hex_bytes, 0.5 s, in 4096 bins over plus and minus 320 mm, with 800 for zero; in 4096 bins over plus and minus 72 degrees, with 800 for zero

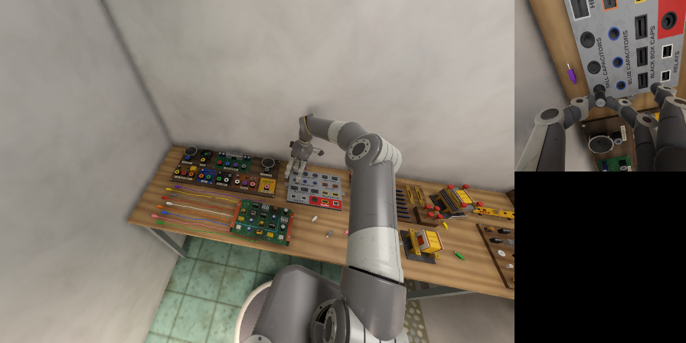R 220 849 666, -2 100 -3, -44 -3 -90, 14, tips 0 -20 175, 30 94 176, 0 18 177, -30 95 176. Base. Head 26 53. Camera 929, 0 80 59, 100 0 0

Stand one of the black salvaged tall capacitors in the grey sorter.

8037F585C800800800FF4800800800800800800800800800800800800800800800800800
